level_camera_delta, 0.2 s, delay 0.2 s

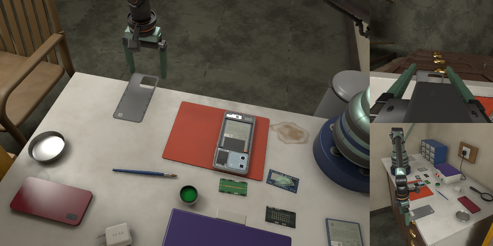R -100 576 616, 0 100 0, 97 0 -23, 80. Camera 582, 0 80 60, 100 0 0

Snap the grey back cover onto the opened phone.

R493499480500499500500
